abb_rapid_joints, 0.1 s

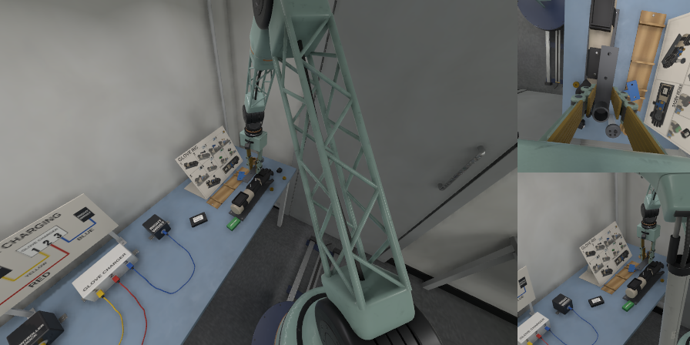R joints -2 45 104 0 32 48, 802 25 167, 0 0 -100, 71 70 0, 39. Torso joints 223. Base. Head -14 44. Camera 60 189 857, 70 -18 -69, -25 -97 0
MoveAbsJ [-1.9,44.6,103.8,-0.1,31.7,47.6], vmax, fine, tool0;
g_MoveTo 38.8;
Set_torso [223.4];
Set_base [0.0,0.0,0.0];
Set_head [-14.4,43.8];

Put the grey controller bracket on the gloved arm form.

MoveAbsJ [-1.5,44.4,104.7,-0.1,30.9,47.1], vmax, fine, tool0;
g_MoveTo 29.6;
Set_base [-0.1,0.0,0.0];
